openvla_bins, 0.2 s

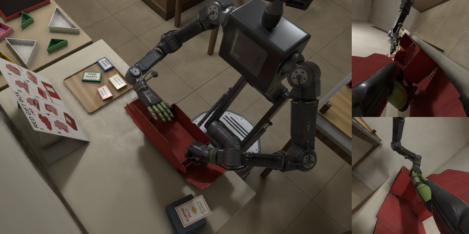R -79 3 1339, 19 89 41, 61 22 -76, 28, tips 53 105 73, 26 143 97, 4 153 102, -18 145 97, -40 123 86. L 57 175 1232, -49 58 65, 57 78 -26, 0, tips 18 -36 107, 19 -49 109, 7 -46 61, -10 -43 56, -22 -42 51. Base. Camera 1171, 5 -52 -85

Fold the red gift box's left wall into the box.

126 132 132 143 143 120 86 128 128 128 128 128 128 128 128 128 128 128 128 128 128 128 128 128 128 128 128 128 0 128 128 128 128 128 128 128 128 128 128 128 128 128 128 128 128 128 128
